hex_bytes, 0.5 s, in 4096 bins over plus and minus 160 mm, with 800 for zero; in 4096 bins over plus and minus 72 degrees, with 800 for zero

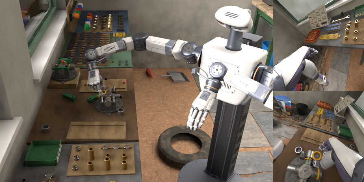R -194 945 1526, 35 94 4, -10 8 -99, 20, tips 15 22 124, 15 69 125, 7 45 63, -10 42 56, -22 42 51. L 265 783 1042, 0 100 0, 66 0 75, 96, tips 15 12 123, 21 -106 124, 4 -106 125, -13 -107 122, -28 -104 102. Base. Camera 1085, 0 52 85, 100 -1 0

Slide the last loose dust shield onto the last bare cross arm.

A656748DD921560761F27800800800800800800800800800800800800800800800800800800800800800000800800800800800800800800800800800800800800800800800800
